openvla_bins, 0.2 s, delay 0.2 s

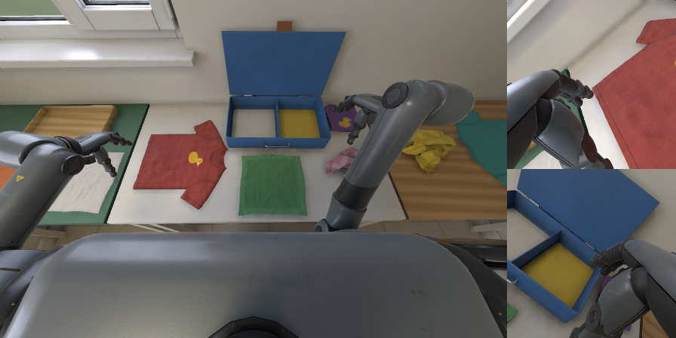R 283 -140 524, -12 38 92, -12 -92 36, 96, tips 17 -13 122, 29 106 123, 6 107 125, -18 107 121. L -447 -39 563, 0 46 89, 1 89 -46, 96, tips 17 13 122, 29 -106 123, 6 -107 125, -18 -107 121. Base. Head 0 63. Camera 625, 0 -45 -89

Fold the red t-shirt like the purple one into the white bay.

68 108 112 130 117 120 255 128 128 128 128 128 128 128 128 128 128 128 128 128 128 128 128 128 128 255 128 128 128 128 128 128 128 128 128 128 128 128 128 128 128 128 128
